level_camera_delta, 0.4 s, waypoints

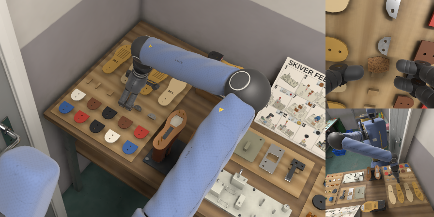R -19 1327 1012, -15 99 8, -43 1 -90, 48, tips 0 -36 159, 15 35 160, -15 34 160. Base. Camera 1384, 6 81 59, 100 -8 0

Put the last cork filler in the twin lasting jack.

R488510510502495500499t500500500i500500500m500500500 B500500500
